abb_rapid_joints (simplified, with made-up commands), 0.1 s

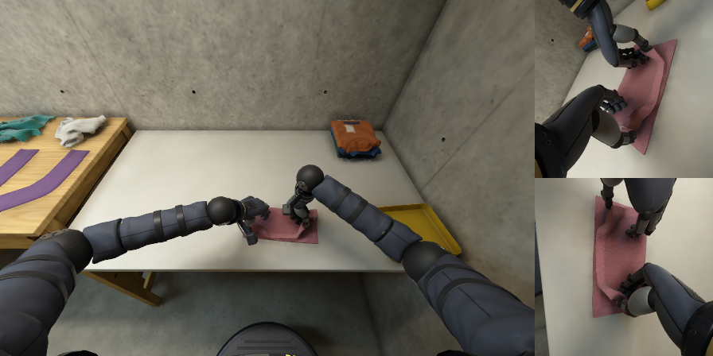R joints 39 23 -54 90 41 -93 -3, 480 -124 33, -30 -45 -84, 56 64 -53, 5, tips 15 36 125, 21 57 126, 4 56 125, -12 51 122, -28 53 109. L joints 48 34 -81 103 31 -48 28, 488 37 27, 9 3 -100, -67 74 -4, 50, tips 15 -14 124, 21 -79 125, 4 -79 125, -12 -80 121, -28 -82 109. Torso joints 739. Base. Head 0 49. Camera 128 0 668, 66 0 -75, 0 -100 0
T_ROB_R: MoveAbsJ [39.3,22.5,-53.6,89.8,40.5,-92.8,-2.8], v10, fine, tool0;
T_ROB_R: g_MoveTo 5.5;
T_ROB_R: Set_thumb [15.2,36.0,124.8];
T_ROB_R: Set_index [21.2,56.8,125.6];
T_ROB_R: Set_middle [4.4,56.1,125.2];
T_ROB_R: Set_ring [-12.4,50.9,122.0];
T_ROB_R: Set_little [-28.0,53.2,109.5];
T_ROB_L: MoveAbsJ [47.7,34.4,-80.8,102.7,30.9,-48.4,28.4], v10, fine, tool0;
T_ROB_L: g_MoveTo 49.9;
T_ROB_L: Set_thumb [15.1,-14.3,124.3];
T_ROB_L: Set_index [21.0,-79.0,125.3];
T_ROB_L: Set_middle [4.0,-79.4,125.1];
T_ROB_L: Set_ring [-12.3,-79.7,121.4];
T_ROB_L: Set_little [-27.7,-81.5,109.3];
Set_torso [739.1];
Set_base [0.0,0.0,0.0];
Set_head [0.0,48.7];

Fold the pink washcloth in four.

T_ROB_R: MoveAbsJ [39.1,22.5,-53.7,89.8,40.3,-92.6,-2.8], v30, fine, tool0;
T_ROB_R: g_MoveTo 2.9;
T_ROB_R: Set_thumb [15.3,37.2,124.5];
T_ROB_R: Set_index [20.9,56.5,125.1];
T_ROB_R: Set_middle [4.4,55.8,125.2];
T_ROB_R: Set_ring [-12.4,51.7,122.0];
T_ROB_R: Set_little [-28.0,52.2,109.5];
T_ROB_L: MoveAbsJ [47.9,34.2,-80.9,102.4,31.4,-48.2,28.0], v30, fine, tool0;
T_ROB_L: g_MoveTo 50.2;
T_ROB_L: Set_thumb [15.3,-14.0,124.3];
T_ROB_L: Set_index [21.0,-79.3,125.4];
T_ROB_L: Set_middle [4.0,-80.0,125.1];
T_ROB_L: Set_ring [-12.3,-79.9,121.4];
T_ROB_L: Set_little [-28.3,-81.7,109.3];
